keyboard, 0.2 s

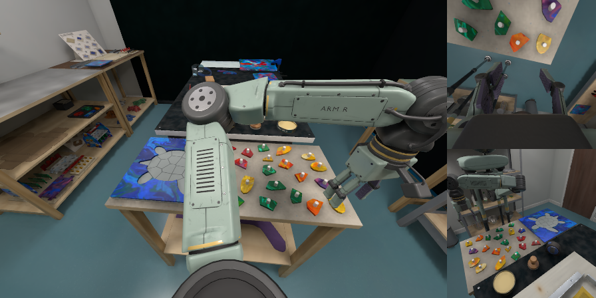R 314 359 225, -1 100 -1, 99 1 13, 71. Base. Camera 495, 0 67 74, 100 0 0

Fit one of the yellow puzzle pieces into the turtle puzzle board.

> d25 f31 w19 q5 x40
